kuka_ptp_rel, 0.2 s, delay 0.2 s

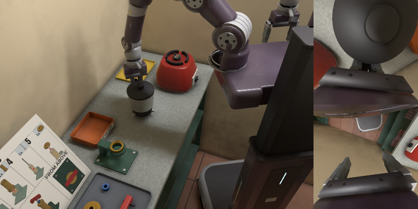R joints -29 -3 23 139 0 22 29, 245 -84 280, 0 0 -100, 0 100 0, 94. L joints 57 46 27 91 -17 22 -31, 241 509 96, -14 -2 -99, -17 98 1, 22. Torso joints 823. Base. Camera -675 501 899, 71 -6 -71, -12 -99 -4

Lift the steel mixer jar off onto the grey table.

L: PTP_REL {A1 -0.05, A2 0.26, A3 -0.16, A4 -0.21, A5 0.32, A6 0.24, A7 -0.26}
L: GRIP(0.2)
